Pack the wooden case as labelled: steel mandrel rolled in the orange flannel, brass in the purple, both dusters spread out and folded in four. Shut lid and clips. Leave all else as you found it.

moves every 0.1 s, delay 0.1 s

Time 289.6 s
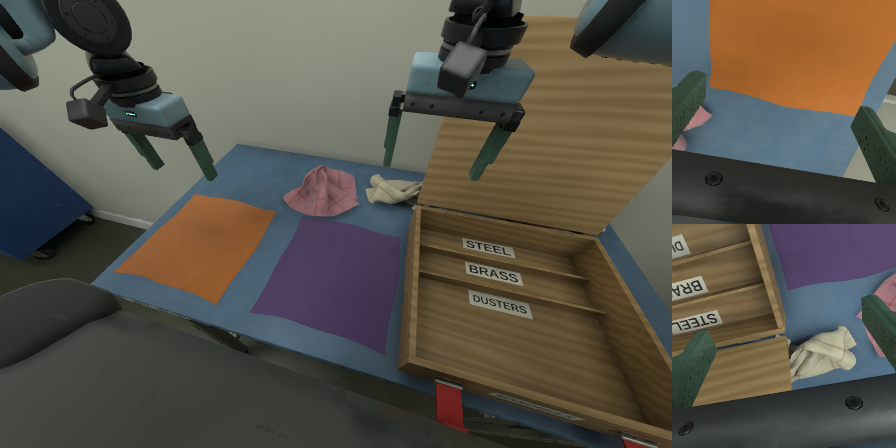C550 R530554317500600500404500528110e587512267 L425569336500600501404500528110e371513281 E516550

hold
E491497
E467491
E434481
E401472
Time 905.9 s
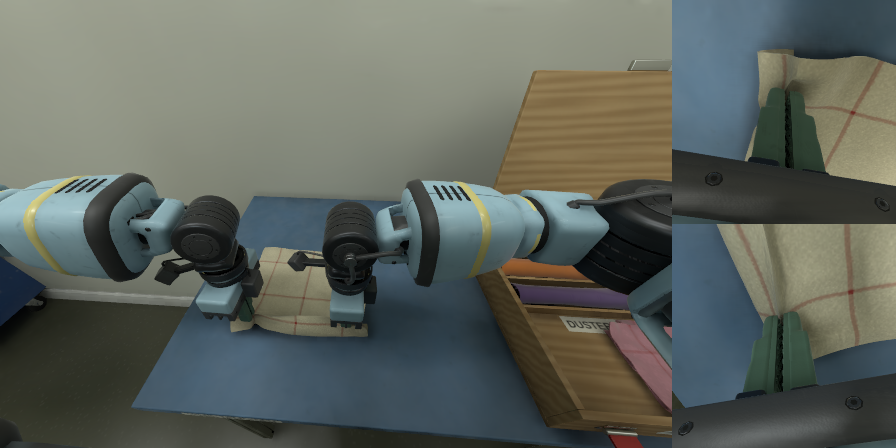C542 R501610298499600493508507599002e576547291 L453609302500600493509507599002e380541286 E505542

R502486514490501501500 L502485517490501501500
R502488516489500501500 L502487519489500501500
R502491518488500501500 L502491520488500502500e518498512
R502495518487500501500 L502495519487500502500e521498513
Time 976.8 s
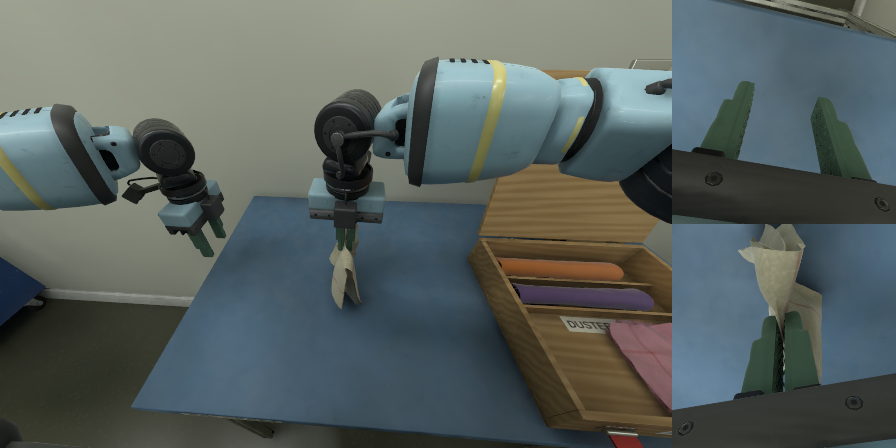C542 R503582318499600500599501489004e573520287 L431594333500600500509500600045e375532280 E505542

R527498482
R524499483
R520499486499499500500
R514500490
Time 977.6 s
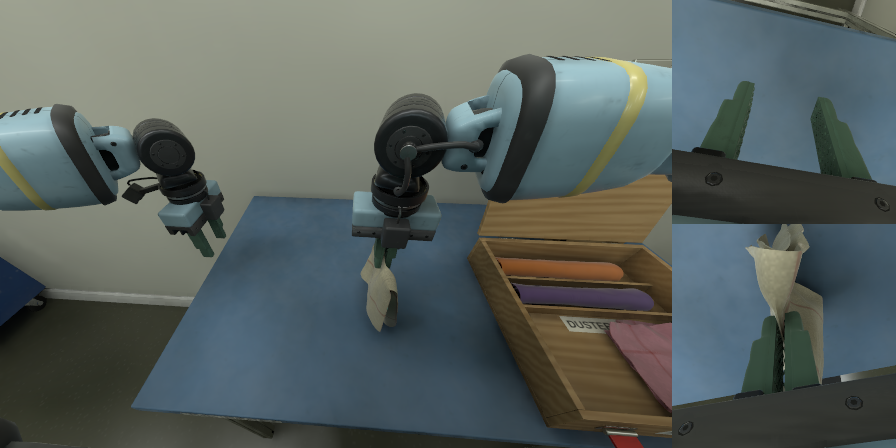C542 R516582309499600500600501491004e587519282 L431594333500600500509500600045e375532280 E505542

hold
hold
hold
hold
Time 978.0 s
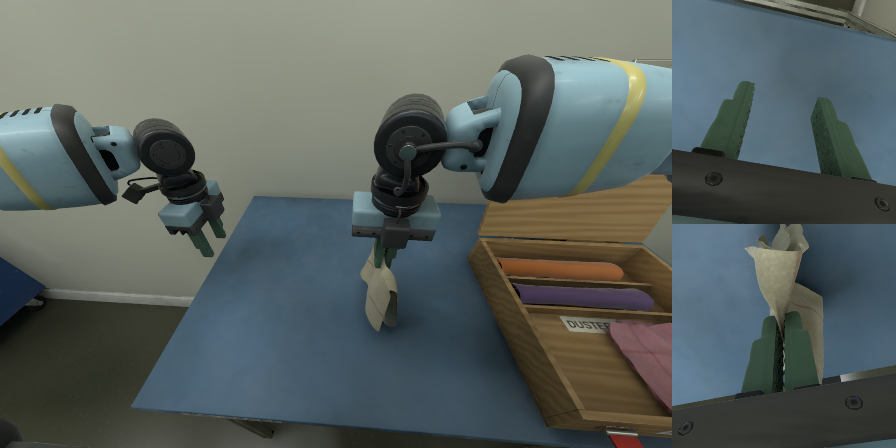C542 R516582309499600500600501491004e587519282 L431594333500600500509500600045e375532280 E505542

hold
hold
hold
hold
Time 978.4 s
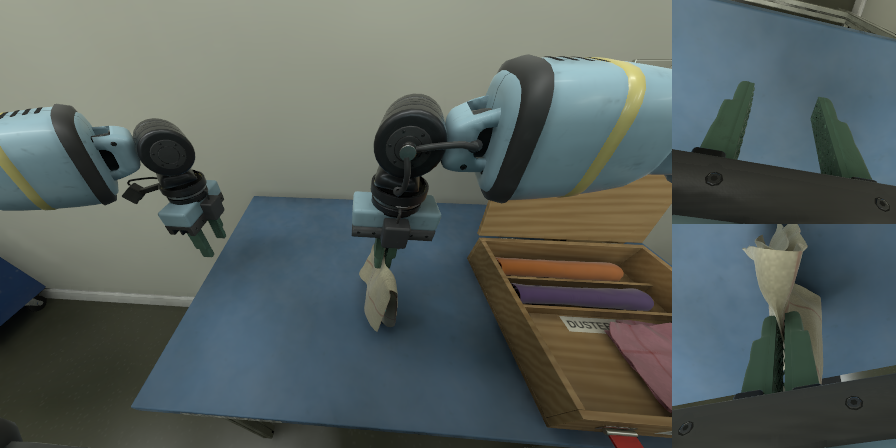C542 R516582309499600500600501491004e587519282 L431594333500600500509500600045e375532280 E505542

hold
hold
hold
hold
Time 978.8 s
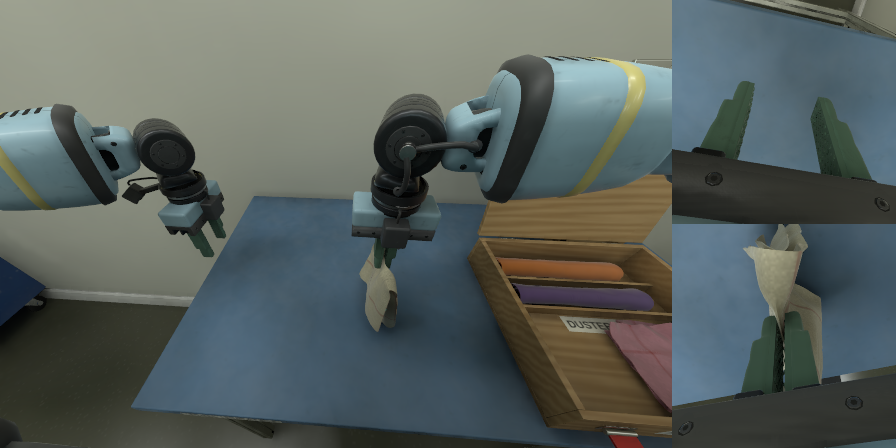C542 R516582309499600500600501491004e587519282 L431594333500600500509500600045e375532280 E505542

hold
hold
hold
hold
hold
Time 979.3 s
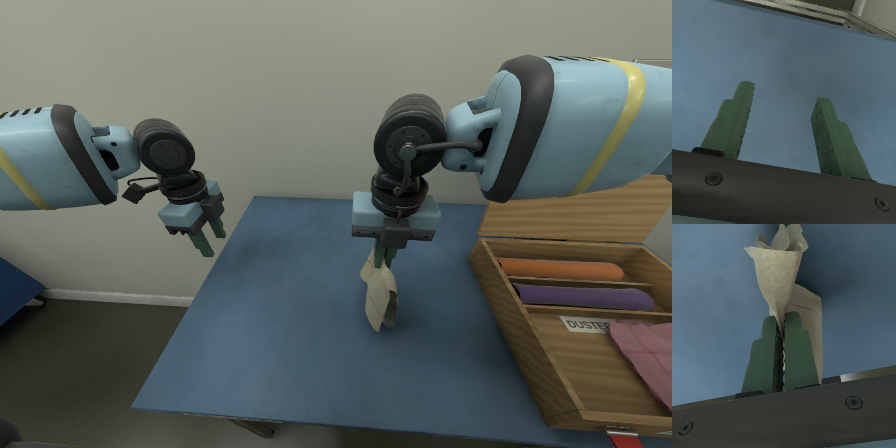C542 R516582309499600500600501491004e587519282 L431594333500600500509500600045e375532280 E505542

hold
hold
R505500497
R512500494
R519500491
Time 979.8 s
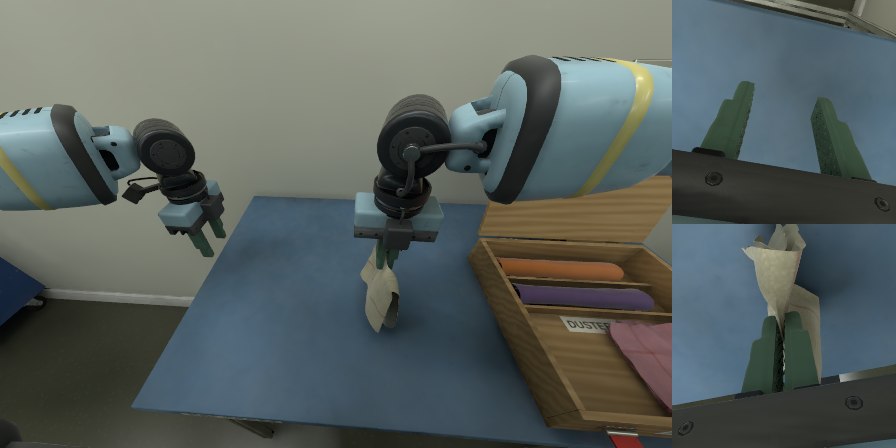C542 R517582308499600500600501491004e588519281 L431594333500600500509500600045e375532280 E505542

R524500489e521497488
R528500487
R531500485
R532501485
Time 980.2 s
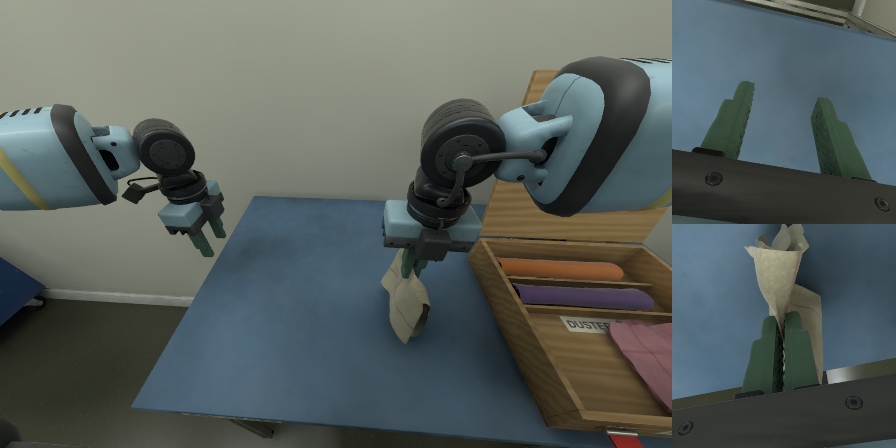C542 R530582302499600500600501491004e601519274 L431594333500600500509500600045e375532280 E505542

R532501486
R532502486500500501500
R532502485500500503500
R533503485500500503500
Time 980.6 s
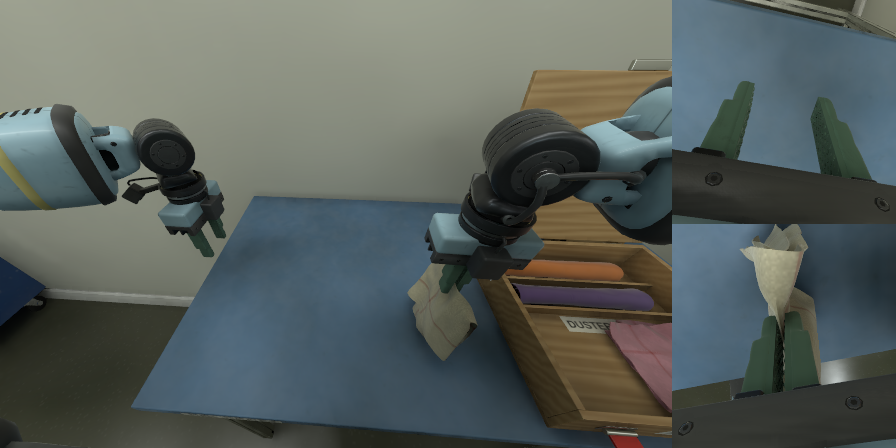C542 R542583297498600500600502491004e611521267 L431594333500600500509500600045e375532280 E505542

R533503486500500503500e529509469
R532504488
R531504490499500503500
R530504492499500504500
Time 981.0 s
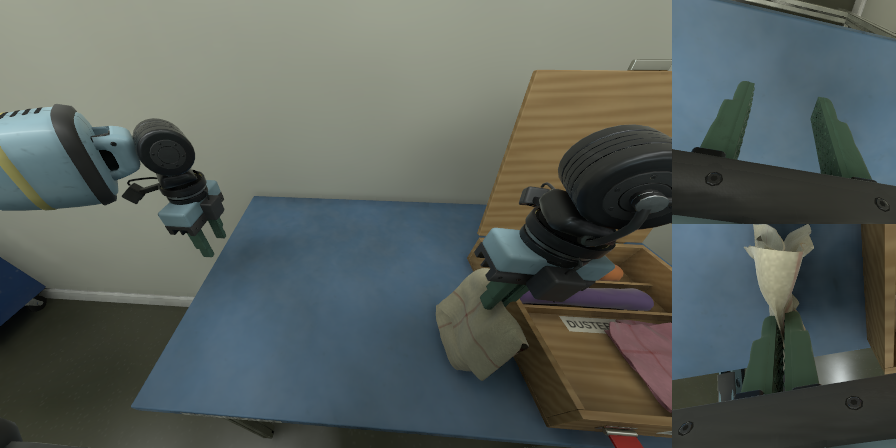C542 R556584291493600501599507491004e624526254 L431594333500600500509500600045e375532280 E505542

R529503493500500504500
R527503494501500504500
R526503495501500505500
R526503496500500505500
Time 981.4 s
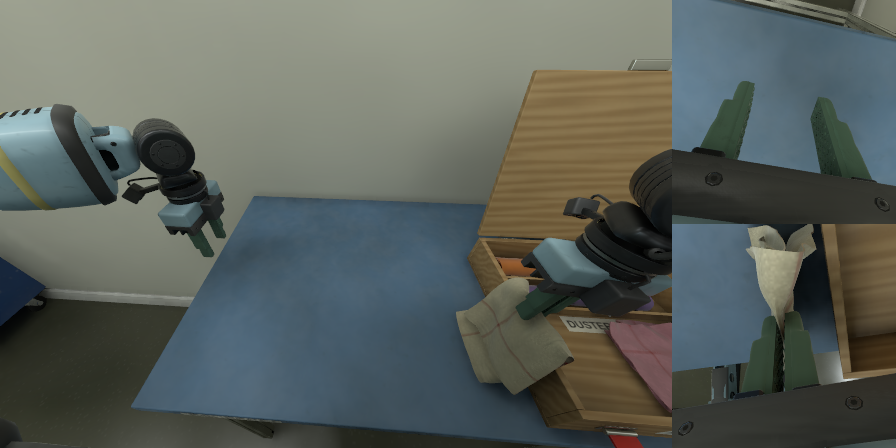C542 R568586288486599501599514491004e633533241 L431594333500600500509500600045e375532280 E505542

R526503496500500504500
R525504497500500504500
R524505497500500504500
R523506497500500504500
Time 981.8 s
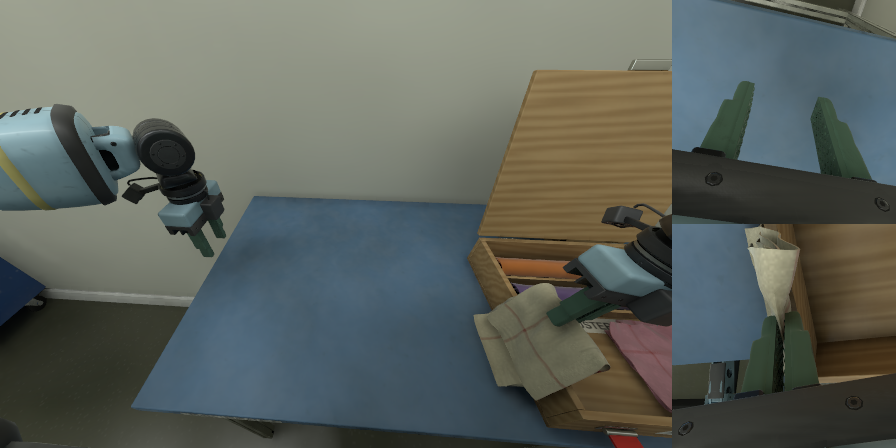C542 R580588287479598501597521491004e639541226 L431594333500600500509500600045e375532280 E505542

R522506498501500504500
R521507498501500504500
R519508498500500503500
R518509498500500503500
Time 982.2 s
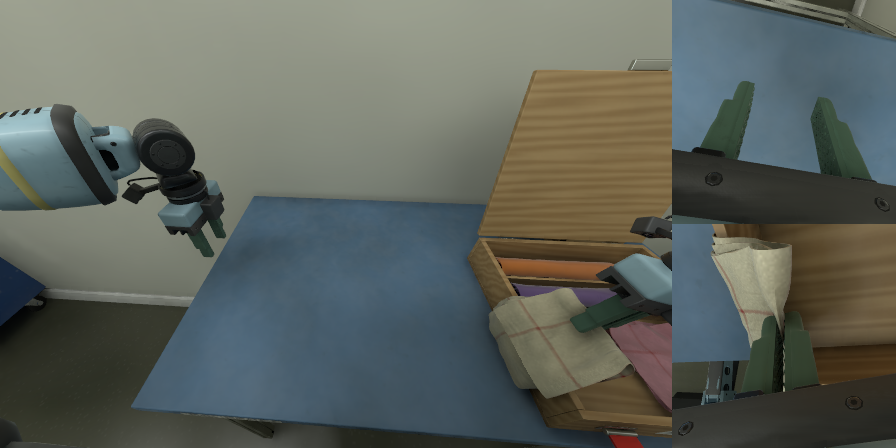C542 R588590286474596502596526492004e640545219 L431594333500600500509500600045e375532280 E505542

R516510499500500502500
R514511499500500502500
R512510499500500502500
R509509499
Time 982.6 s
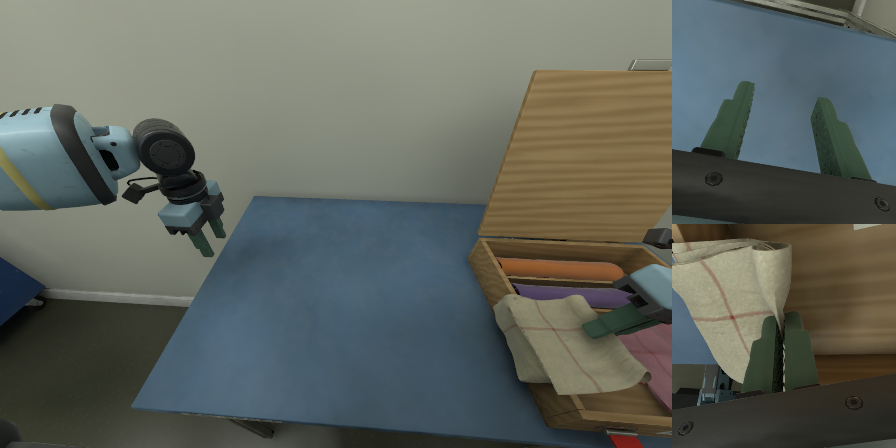C542 R595595285470595502595530492004e641548213 L431594333500600500509500600045e375532280 E505542

R506506499500500501500
R503503500
hold
hold
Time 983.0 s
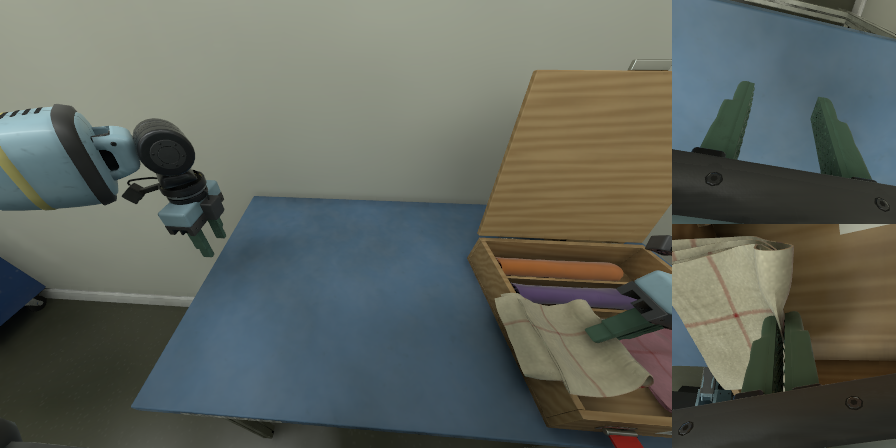C542 R597597285469595502595531492004e641548212 L431594333500600500509500600045e375532280 E505542

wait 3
R502501499500500501500
R505503498501500503500
R509505497501501505500
R512507497500501506500
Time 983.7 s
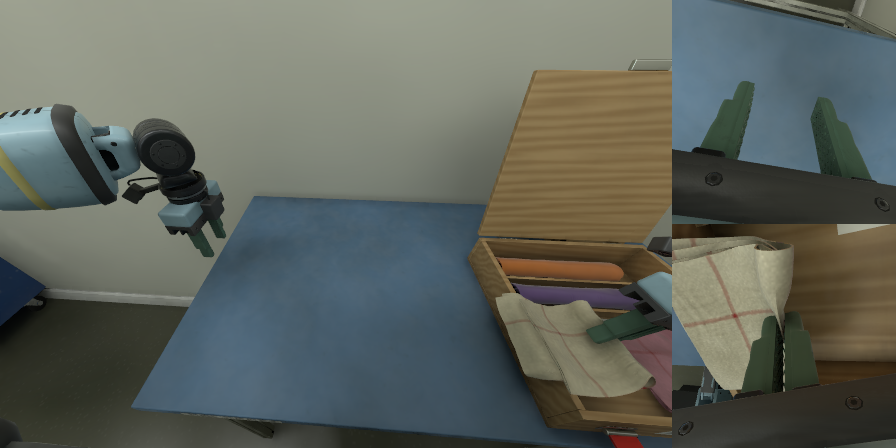C542 R598597285467594503594533492004e641549211 L431594333500600500509500600045e375532280 E505542

R513508497500500507500
R513509497501500508500
R513509498501500509500
R512509498501500509500
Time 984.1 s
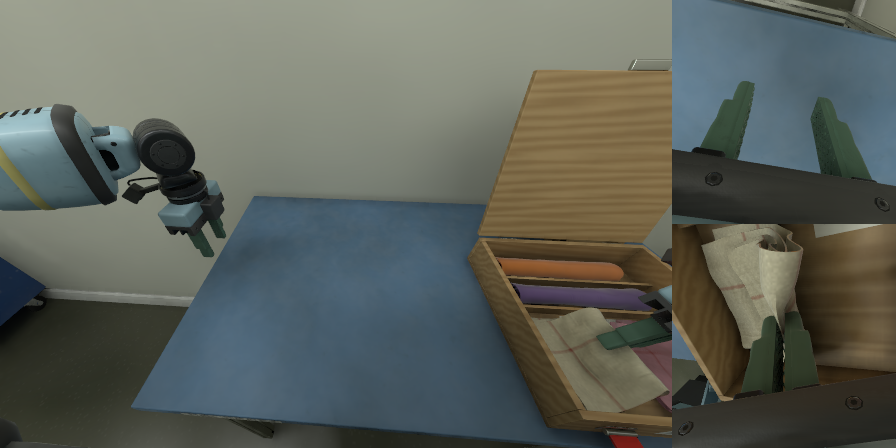C542 R603600283457590504590543492004e641550206 L431594333500600500509500600045e375532280 E505542

R511508498501500509500
R510508498501500509500
R509509499501500508500
R507509499501500508500
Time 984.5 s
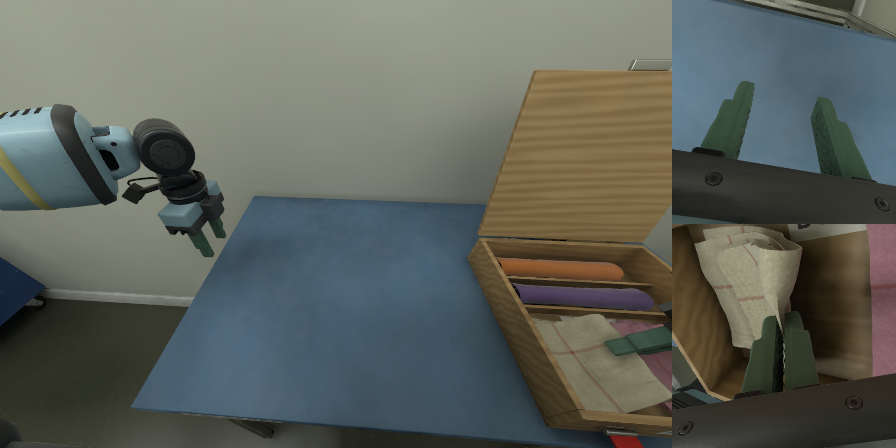C542 R609604283444583505582556493004e641552204 L431594333500600500509500600045e375532280 E505542

R506508499500500508500
R506508498500500508500
R505508499501500507500
R504508499501500506500
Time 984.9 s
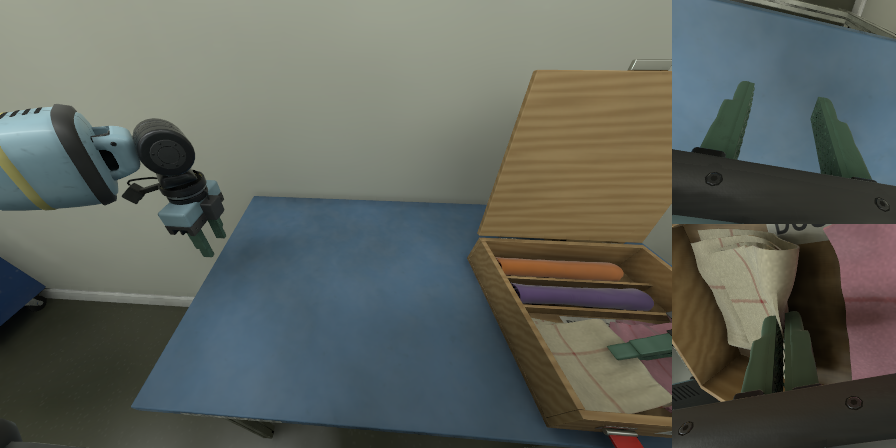C542 R611608282435576505576565493004e641552205 L431594333500600500509500600045e375532280 E505542

R503506500501500505500
R503505500500500504500
R502504500500500503500
R502503500
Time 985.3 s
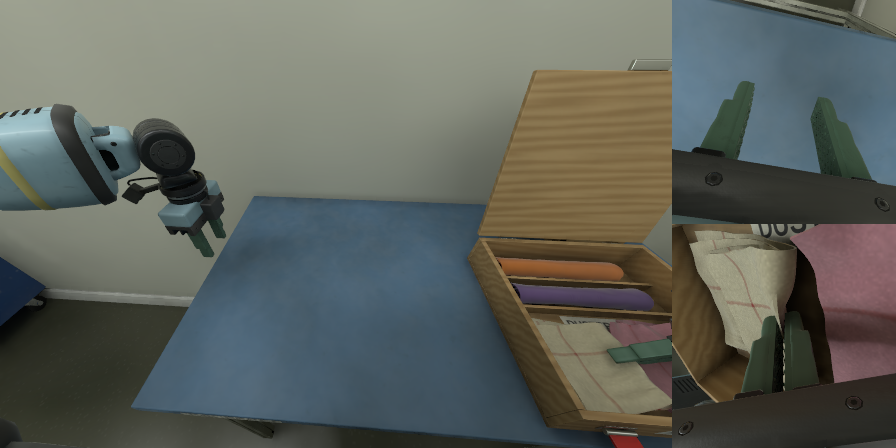C542 R613610282429570506570571494004e641552206 L431594333500600500509500600045e375532280 E505542

R501501500500500501500
hold
hold
hold
